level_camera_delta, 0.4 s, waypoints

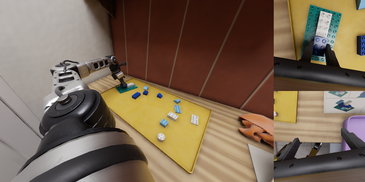R 297 171 -35, 13 94 32, 93 0 -38, 110. L -109 367 652, 29 94 19, 54 0 -84, 30. Base. Head 62 34. Camera 418, 0 56 83, 100 0 0

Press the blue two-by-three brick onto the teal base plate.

L501515500500500500490 B500500500
